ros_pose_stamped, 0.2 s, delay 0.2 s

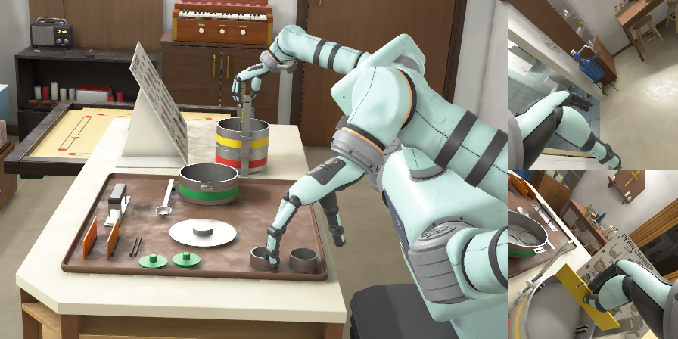R 454 -643 174, 12 1 -99, 99 9 12, 0, tips 11 34 104, 17 44 105, 3 43 104. L 386 429 268, 0 0 -100, -87 -50 0, 81, tips 13 10 103, 18 -89 104, 3 -90 105. Base. Camera 480 1230 640, -3 -94 -33, -100 2 5
right_pose: {position: {x: 0.4544, y: -0.6432, z: 0.1743}, orientation: {x: 0.673, y: 0.737, z: 0.043, w: 0.042}}
right_gripper: {position: 0.0000}
right_thumb: {thumb_x: 0.0108, thumb_y: 0.0337, thumb_z: 0.1036}
right_index: {index_x: 0.0170, index_y: 0.0442, index_z: 0.1046}
right_middle: {middle_x: 0.0025, middle_y: 0.0427, middle_z: 0.1043}
left_pose: {position: {x: 0.3863, y: 0.4286, z: 0.2679}, orientation: {x: -0.866, y: 0.499, z: 0.000, w: 0.002}}
left_gripper: {position: 0.0806}
left_thumb: {thumb_x: 0.0127, thumb_y: 0.0104, thumb_z: 0.1033}
left_index: {index_x: 0.0178, index_y: -0.0891, index_z: 0.1042}
left_middle: {middle_x: 0.0034, middle_y: -0.0896, middle_z: 0.1052}
base: {forward: 0.0000, left: 0.0000, turn_left: 0.000}

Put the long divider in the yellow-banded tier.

right_pose: {position: {x: 0.4543, y: -0.6424, z: 0.1665}, orientation: {x: 0.673, y: 0.737, z: 0.043, w: 0.042}}
right_thumb: {thumb_x: 0.0120, thumb_y: 0.0558, thumb_z: 0.0934}
right_index: {index_x: 0.0168, index_y: 0.0309, index_z: 0.0982}
right_middle: {middle_x: 0.0045, middle_y: 0.0322, middle_z: 0.0977}
left_pose: {position: {x: 0.3862, y: 0.4286, z: 0.2679}, orientation: {x: -0.866, y: 0.499, z: 0.000, w: 0.003}}
